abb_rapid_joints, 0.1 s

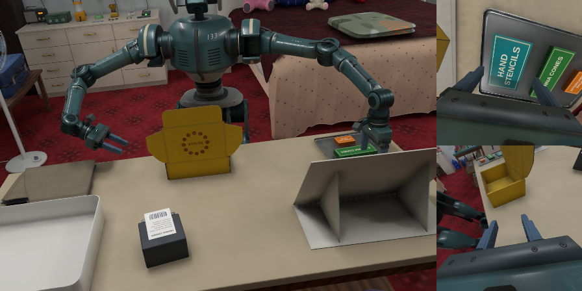R joints 46 67 -62 83 141 -70 -96, 445 -269 897, 2 88 -47, 100 -2 -1, 50. L joints 89 66 -113 44 107 -73 -97, 449 641 867, 0 0 -100, -96 -29 0, 103. Torso joints 392. Base. Camera 1601 301 1593, -85 -15 -51, -12 99 -8
T_ROB_R: MoveAbsJ [45.8,66.6,-61.8,83.2,140.5,-69.6,-96.1], vmax, fine, tool0;
T_ROB_R: g_MoveTo 50.4;
T_ROB_L: MoveAbsJ [88.5,65.8,-112.5,43.8,107.3,-73.3,-97.4], vmax, fine, tool0;
T_ROB_L: g_MoveTo 102.6;
Set_torso [391.9];
Set_base [0.0,0.0,0.0];

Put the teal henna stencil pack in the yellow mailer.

T_ROB_L: MoveAbsJ [82.6,63.3,-111.0,39.9,109.8,-69.9,-99.3], vmax, fine, tool0;
Set_base [0.0,-0.2,0.0];
